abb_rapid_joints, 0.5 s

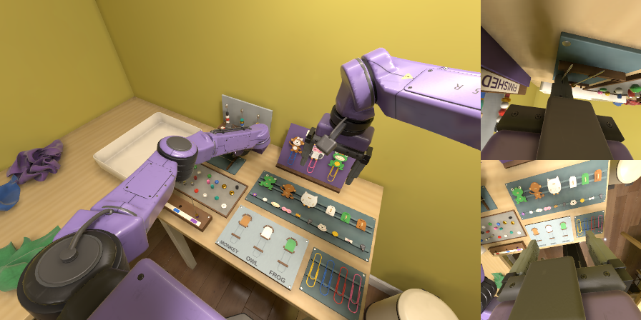R joints 134 2 58 77 113 93 -151, 487 39 287, 0 0 -100, 0 -100 0, 94. L joints 76 28 78 46 18 107 85, 629 435 13, -3 71 -70, -100 -4 0, 1. Torso joints 770. Base. Camera 117 42 653, 57 36 -74, 53 -85 0
T_ROB_R: MoveAbsJ [134.0,1.5,57.5,77.5,113.1,92.9,-150.9], vmax, fine, tool0;
T_ROB_R: g_MoveTo 94.0;
T_ROB_L: MoveAbsJ [75.8,28.0,78.4,45.7,18.0,106.9,85.4], vmax, fine, tool0;
T_ROB_L: g_MoveTo 0.8;
Set_torso [769.8];
Set_base [0.0,0.0,0.0];

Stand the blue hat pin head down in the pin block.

T_ROB_R: MoveAbsJ [134.1,1.5,57.6,77.6,113.1,92.9,-150.8], vmax, fine, tool0;
T_ROB_L: MoveAbsJ [81.0,35.8,77.9,58.2,19.2,111.6,83.1], vmax, fine, tool0;
T_ROB_L: g_MoveTo 0.0;
Set_base [-0.1,0.0,0.0];
